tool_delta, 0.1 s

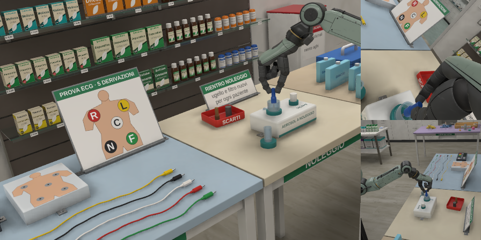R 253 445 1310, -2 100 1, -95 -2 30, 0, tips 20 43 148, 21 70 150, 8 54 77, -14 51 68. Base. Camera 1452, -5 37 93, 99 12 0

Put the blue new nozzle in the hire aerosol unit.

R501501504500500500501t501509497i502492497m500500500r500500500 B500500500
